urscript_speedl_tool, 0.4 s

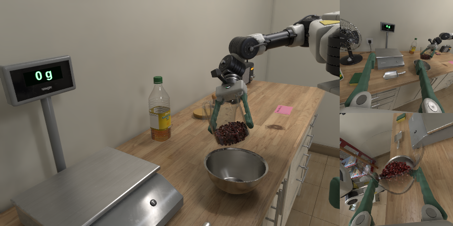R 177 347 743, -17 59 -79, -83 35 44, 111. L 117 187 184, -54 12 83, 84 1 55, 124. Camera 1422, -1 37 93, 100 4 0

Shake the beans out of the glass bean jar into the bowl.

speedl(in_tool([-0.069, -0.192, 0.028, 0.56, -0.24, 0.04]), a=5) # right
rq_move(44) # right
speedl(in_tool([0.000, 0.000, 0.000, 0.00, 0.00, 0.00]), a=5) # left
rq_move(0) # left
